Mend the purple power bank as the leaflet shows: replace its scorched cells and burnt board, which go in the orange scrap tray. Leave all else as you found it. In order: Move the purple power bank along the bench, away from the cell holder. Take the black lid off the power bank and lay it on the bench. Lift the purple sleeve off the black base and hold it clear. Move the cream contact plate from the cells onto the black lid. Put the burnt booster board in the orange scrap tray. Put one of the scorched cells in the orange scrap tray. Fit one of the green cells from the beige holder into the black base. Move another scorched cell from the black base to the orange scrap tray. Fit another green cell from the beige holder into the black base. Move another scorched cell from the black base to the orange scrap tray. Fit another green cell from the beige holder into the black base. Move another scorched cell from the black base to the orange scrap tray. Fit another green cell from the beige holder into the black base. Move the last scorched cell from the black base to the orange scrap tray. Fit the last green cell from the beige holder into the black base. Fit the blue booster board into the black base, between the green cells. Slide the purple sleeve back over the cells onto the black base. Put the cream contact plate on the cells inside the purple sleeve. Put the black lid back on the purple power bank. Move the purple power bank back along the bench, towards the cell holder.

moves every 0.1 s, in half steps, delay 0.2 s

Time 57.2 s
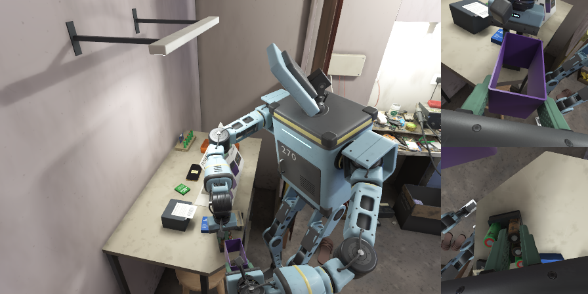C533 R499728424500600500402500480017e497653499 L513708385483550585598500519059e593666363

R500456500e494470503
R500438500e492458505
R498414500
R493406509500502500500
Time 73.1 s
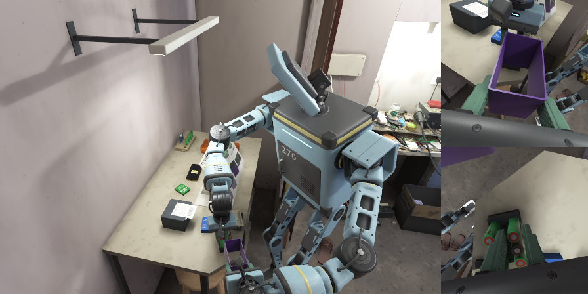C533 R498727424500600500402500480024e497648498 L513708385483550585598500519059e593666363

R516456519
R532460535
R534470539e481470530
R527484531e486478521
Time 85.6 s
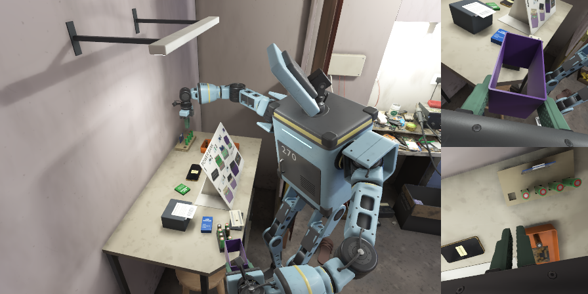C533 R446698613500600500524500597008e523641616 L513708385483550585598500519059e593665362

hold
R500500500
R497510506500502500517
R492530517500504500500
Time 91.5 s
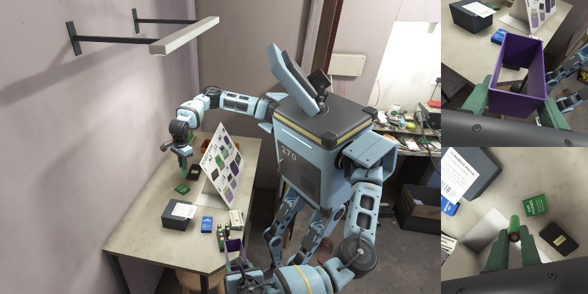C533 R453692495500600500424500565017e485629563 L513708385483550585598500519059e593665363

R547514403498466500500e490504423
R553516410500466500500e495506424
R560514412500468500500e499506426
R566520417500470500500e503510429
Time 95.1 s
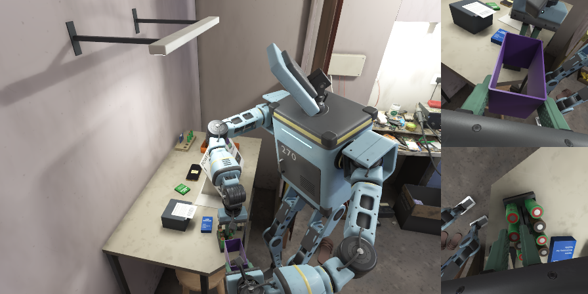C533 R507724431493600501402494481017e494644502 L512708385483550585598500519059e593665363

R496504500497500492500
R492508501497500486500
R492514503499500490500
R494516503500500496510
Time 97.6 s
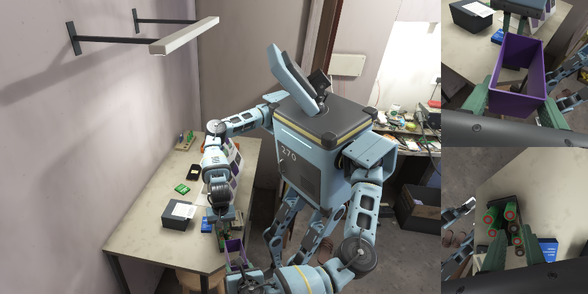C533 R498723429500600500402500481024e493646503 L513708385483550585598500519059e593665362

R500516500
hold
hold
R500500500500500500485
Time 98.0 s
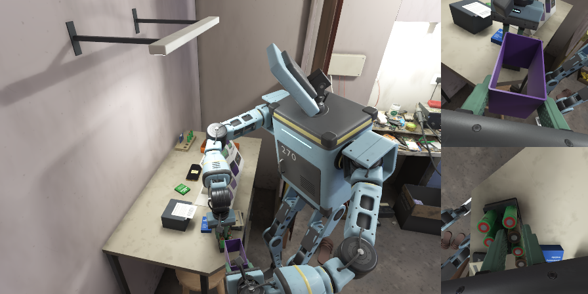C533 R498728429500600500402500481024e494649503 L513708385483550585598500519059e593665362

hold
hold
hold
hold
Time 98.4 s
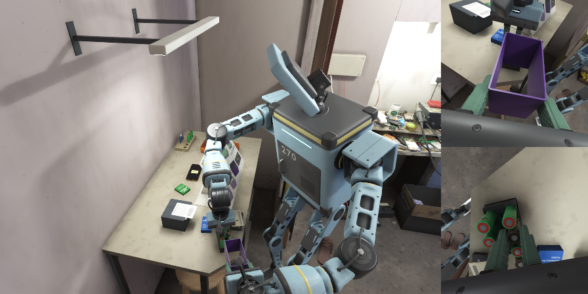C533 R498728430500600500402500481017e494649503 L513708385483550585598500519059e593665362

hold
R500490500
R500478500 L500500500
R500458500
R500440500
R498416500e493448509
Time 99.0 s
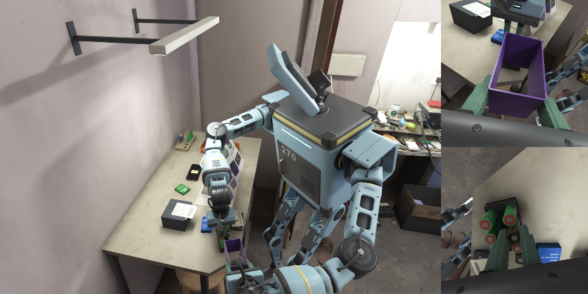C533 R498723430500600500402500481017e493646504 L512708385483550585598500519059e593665362

R493404507500502500500e491440513
R469420527500510500500e485452534
R443442550500520500500
R428462561500524500500
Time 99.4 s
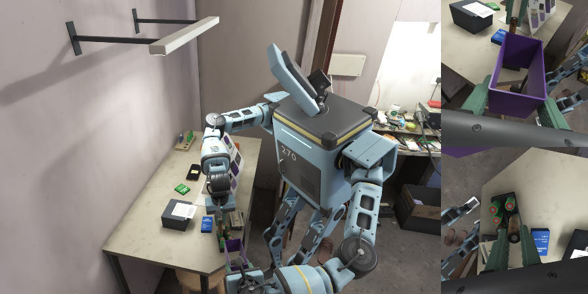C533 R495704432500600500401499484017e490635508 L513708385483550585598500519059e593665363

R422470568502526500500
R425472572502528500500e479482568
R429472575500528500500e483480570
R435474579500528500500e487486574
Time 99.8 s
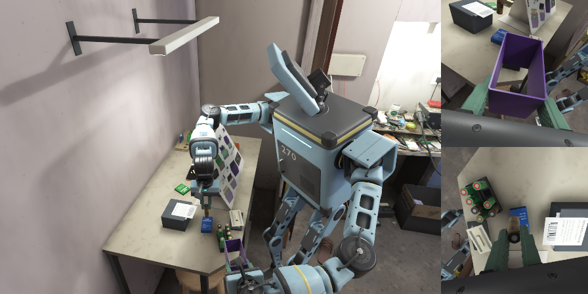C533 R478697447500600500400500505017e485631523 L512708385483550585598500519059e593665362

R438474582500530500500e491486575
R445482590502530500500e494490577
R451480593502530500500e498490581
R459478596500530500500e502490586
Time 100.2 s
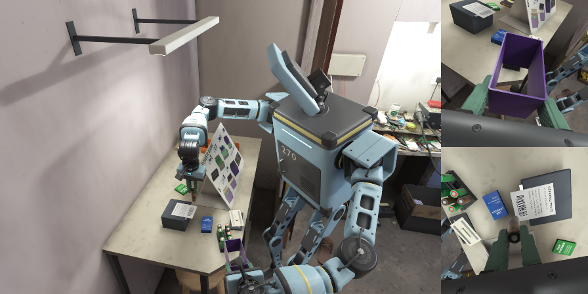C533 R465692465500600500404500527017e483628540 L513708385483550585598500519059e593665362

R468482602500532500500e509492590
R476488603500530500500e513498587
R482488604500530500500e519498591
R492494607502530498500e523502588
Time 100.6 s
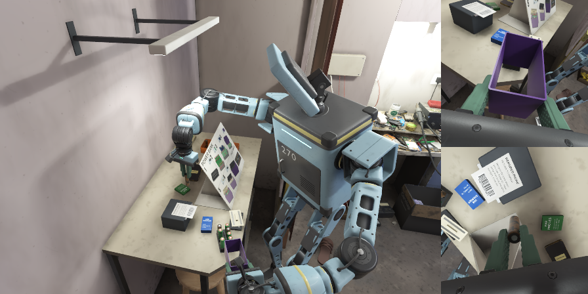C533 R457687487499600499413500549017e485626560 L512708385483550585598500519059e593665363

R498490607502530500500e531504591
R506494606500528500500e537508591
R512496605500528500500
R518500605502526498500
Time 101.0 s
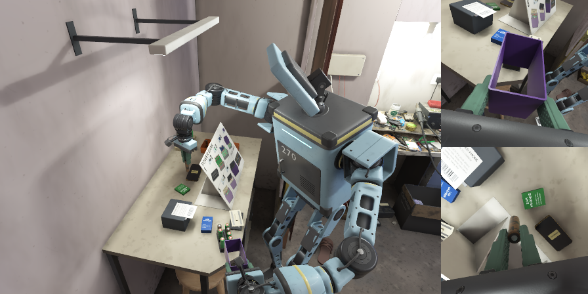C533 R457686511499600500426500567017e492627581 L512708385483550585598500519059e593665363

R520498605500526498500
R520500605500526500500
R521500607502528500500
R520498605502526500500
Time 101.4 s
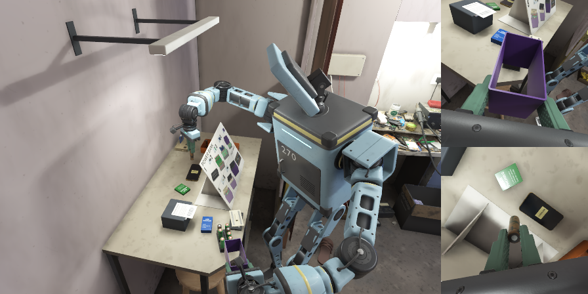C533 R461686535500600499441500581017e504632600 L512708385483550585598500519059e593665362

R520500605500526500500
R520500605500526500500
R521500607502528500500
R520500605502526500500e572532539
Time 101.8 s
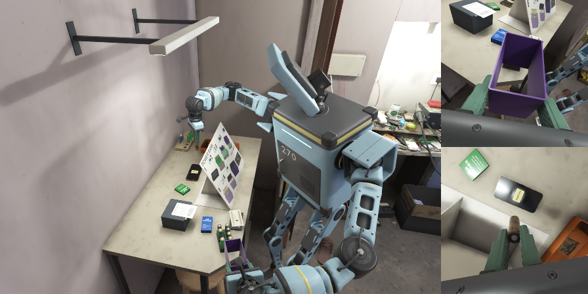C533 R466686558500600500459500591017e520639614 L513708385483550585598500519059e593665363

R520502603500526500500e570534535
R520506603500528500500e567532530
R518512605502528500500e562526522
R517522607502528500500e562526518
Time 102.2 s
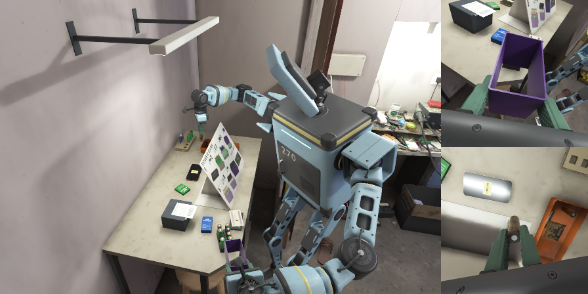C533 R471687581500600499479500598017e536646622 L512708385483550585598500519059e594665362

R514530601500528500500e554524513
R514534597500528500500e547518509
R512542597502528500500e543514508
R509550596502528500500e535514505
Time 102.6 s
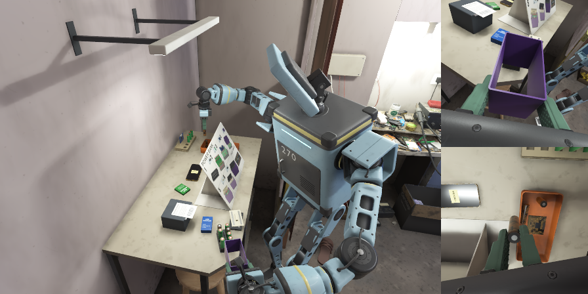C533 R474693603500600499500501600017e548651625 L512708385483550585598500519059e593665362

R507552588500526500500
R505548570500522500500
R503538550500516502500
R501522528502508502500
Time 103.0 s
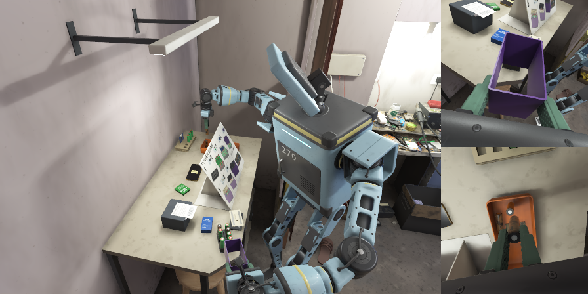C533 R476704622500600499520500598017e553653625 L513708385483550585598500519059e593665363

R501506508
hold
hold
R500524498
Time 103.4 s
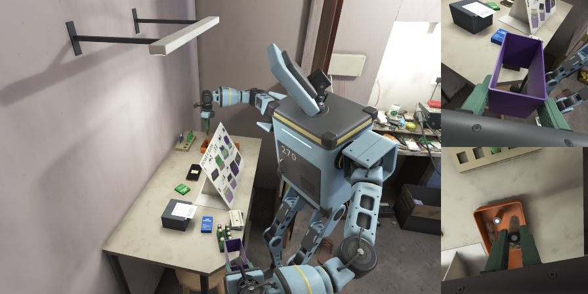C533 R476707626500600500523500597017e554653626 L513708385483550585598500519059e593665362

R500552498e498510498
R500574498498500500500e494516497
R500580498e494512497 Le502504498
R500568498e492508499
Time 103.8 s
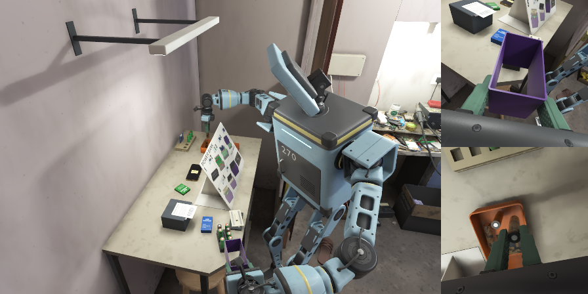C533 R477717626500600500523500597017e554655625 L512708385483550585598500519059e593666362

R500546500500502500510e492506499
R500524500500500500508
R500508500500500500500
hold
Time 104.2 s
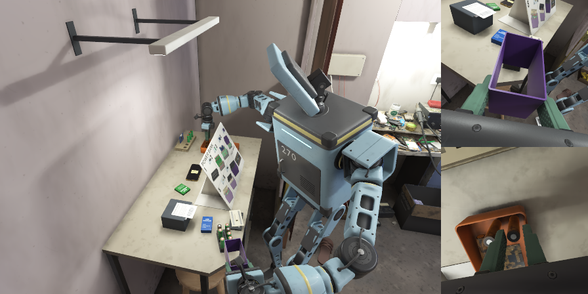C533 R477728626500600500523500597026e552656625 L513708385483550585598500519059e593666362

hold
hold
R500476500
R494452501
R472442505500502500500
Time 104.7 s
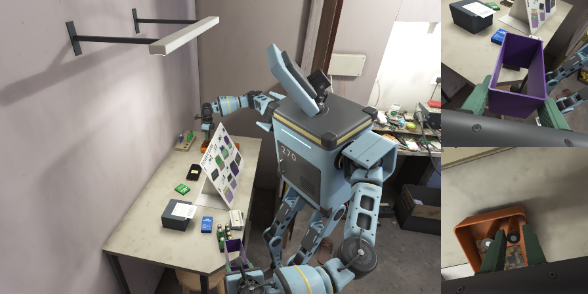C533 R477727626500600500524500597025e552656625 L513708385483550585598500519059e594666362

R445444511500506502500
R421460516500508502500
R409480517502510502500
R405498515502510502500
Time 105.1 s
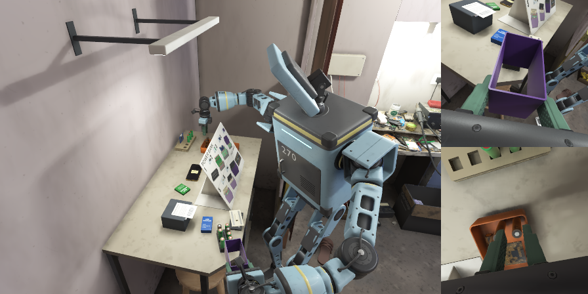C533 R468715627499600500527501596025e543651623 L513708385483550585598500519059e593666362

R409510517500508502500
R425514515500508502500
R443512514502506504500
R471508507
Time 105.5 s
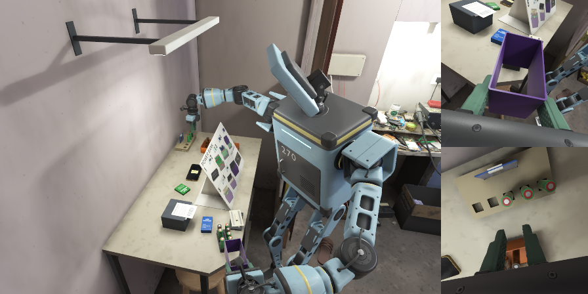C533 R448715631498600500533501594025e521643614 L512708385483550585598500519059e594666362

R492504503
hold
hold
R500514502
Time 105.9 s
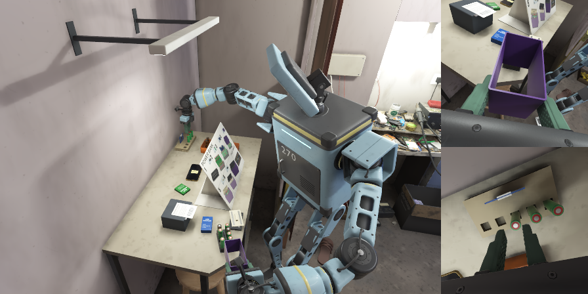C533 R443716632497600501535500594025e516641611 L513708385483550585598500519059e594666362

R502528502
R502532502
R500530500
R500528500e489510491
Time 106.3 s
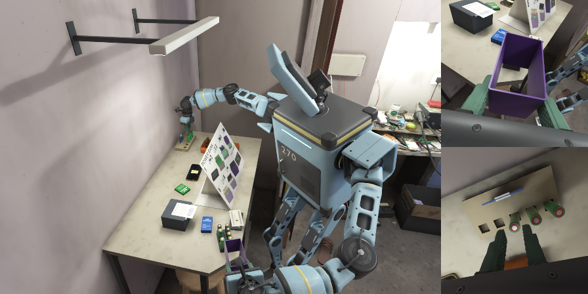C533 R443720632497600501535500594025e515642610 L513708385483550585598500519059e593666362

R502524500e491512495
R500516502
hold
hold
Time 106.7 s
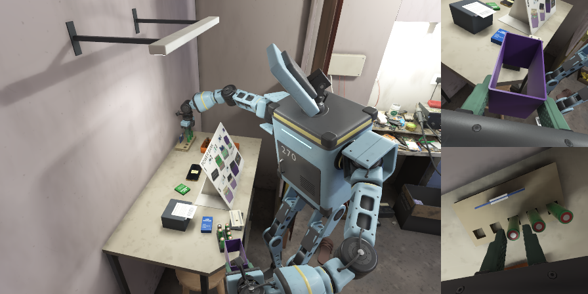C533 R443726632497600501535500594025e513643609 L512708385483550585598500519059e593665363

R502498500500500500484
hold
R500500500
hold
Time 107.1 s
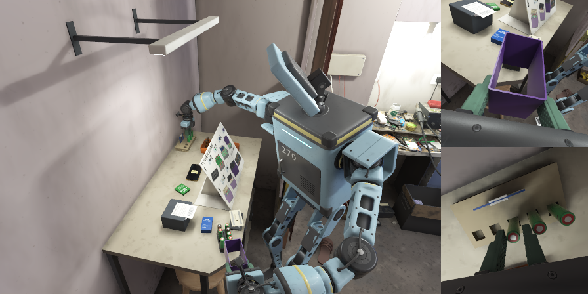C533 R443726632497600501535500594018e513643609 L513708385483550585598500519059e593666363

hold
hold
R500490500
R500478500
R500458500
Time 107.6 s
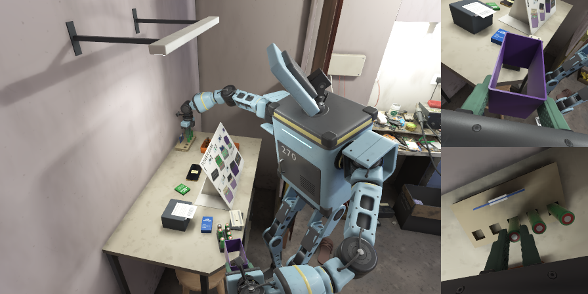C533 R443726632497600501535500594017e513643609 L513708385483550585598500519059e593665363

R500438500
R500414498
R501402492500498500500
R511410465500488500500
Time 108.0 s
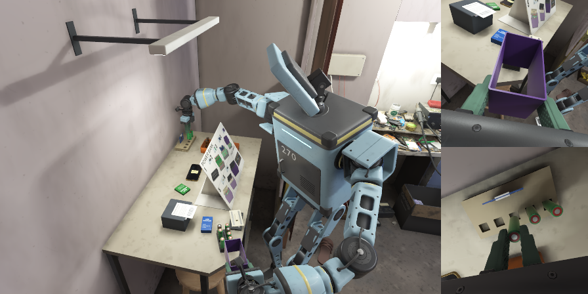C533 R443712632496600501535500594017e518641613 L513708385483550585598500519059e593665363

R520426434500480498500
R522442413500474498500
R523454403500470500500
R520464398500470500500
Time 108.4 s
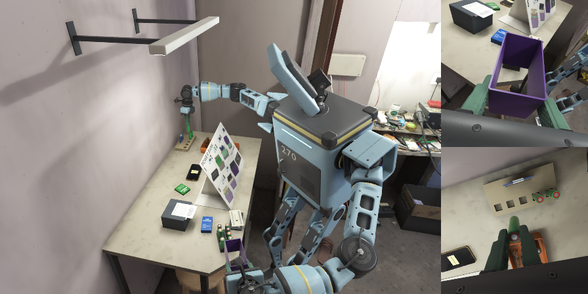C533 R446695620497600501522500598017e525641617 L513708385483550585598500519059e593665363

R517470392500470498500
R513476388498468498500
R509482389498468498500
R507488391500470498500
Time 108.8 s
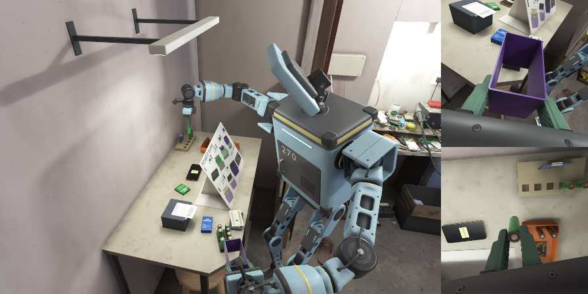C533 R450688597496600500499500600017e526641618 L513708385483550585598500519059e593665363

R505494389500470498500
R501498387498470500500
R499498388498470500500
R499500390498472498500e448480465
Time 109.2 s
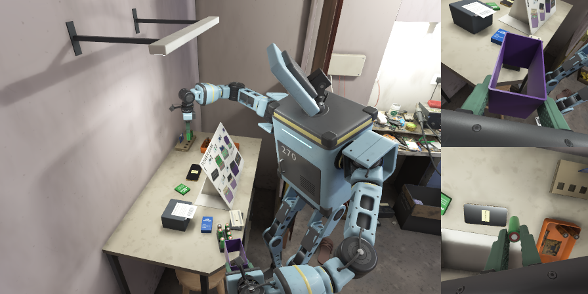C533 R450686573496600500476499597017e518638613 L513708385483550585598500519059e593665363

R499500390500472498500
R497498392500472500500
R499502392498472500500
R497500392498472500500
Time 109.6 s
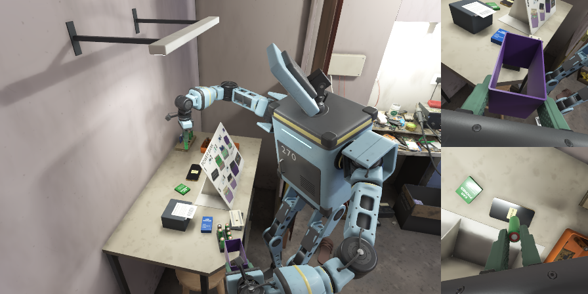C533 R450686548497600499456500590017e507634603 L513708385483550585598500519059e593666363

R499500390500470500500
R499500392500470500500e451480426
R499500392498472500500e457480426
R501500391498472502500e460486424
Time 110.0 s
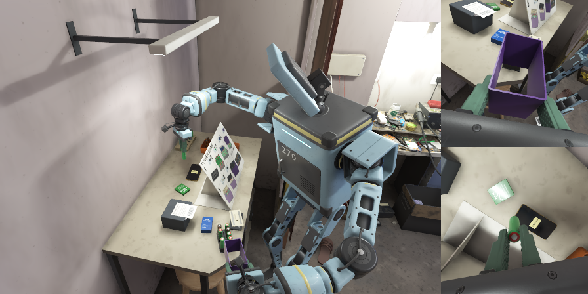C533 R450686524498600499437500577017e495630588 L512708385483550585598500519059e593666363

R507504391500470500500e464490419
R512508392500470500500e468494417
R516510394498470500500e474498416
R522512395498468500500e478502416
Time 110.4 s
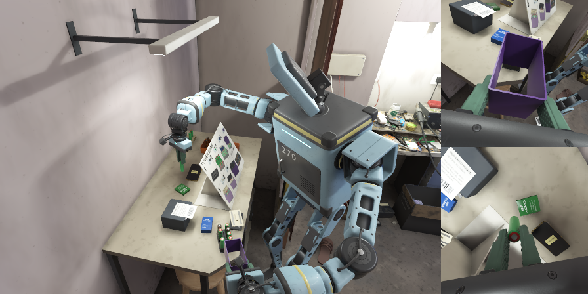C533 R451687500498600498421500562017e487628570 L512708385483550585598500519059e593666362

R528512397498468502500e484500419
R536522398500468500500
R538520400500470500500
R545524403500470500500
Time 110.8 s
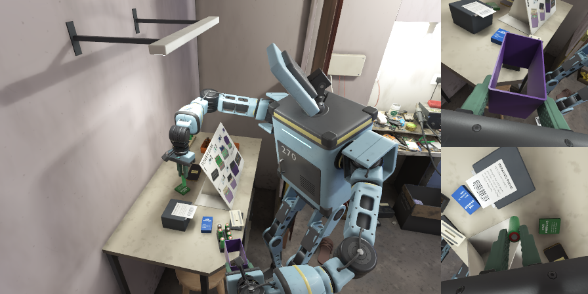C533 R457690477499600497409500541017e483628551 L513708385483550585598500519059e593666363

R551526407498468502500e500510422
R556528414498468500500e505510425
R560530416500470500500e509516425
R562532420498470500500e513518426
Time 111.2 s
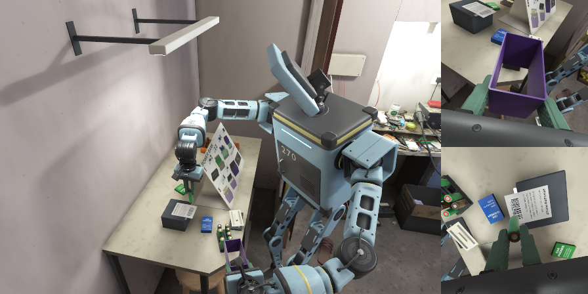C533 R468696456500600497401500517017e483631533 L513708385483550585598500519059e593666362

R569536423498470500500e517520428
R571536427500470500500e521520430
R570538433500472500500e523524431
R561532444500478500500e521522444
